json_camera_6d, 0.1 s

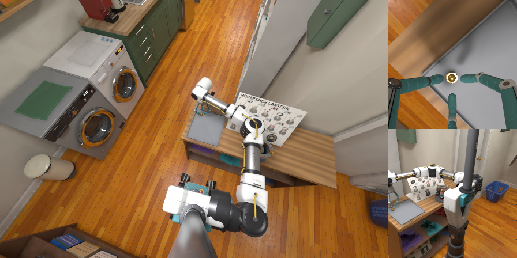R 63 -135 1106, 0 42 91, 0 91 -42, 34, tips 0 -24 200, 20 12 200, -20 12 200. Base. Camera 1008, 0 -42 -91
{"arm": {"position": [0.063, -0.135, 1.106], "rotation": [1.000, -0.005, 0.001, 0.005, 0.906, -0.423], "gripper": 0.034, "thumb": [0.000, -0.024, 0.200], "index": [0.020, 0.012, 0.200], "middle": [-0.020, 0.012, 0.200]}, "base": [0.000, 0.000, 0.000]}

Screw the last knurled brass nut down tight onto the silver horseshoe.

{"arm": {"position": [0.063, -0.130, 1.116], "rotation": [1.000, -0.018, 0.005, 0.018, 0.909, -0.415], "gripper": 0.034, "thumb": [0.000, -0.024, 0.200], "index": [0.020, 0.012, 0.199], "middle": [-0.020, 0.011, 0.199]}, "base": [0.000, 0.000, 0.000]}
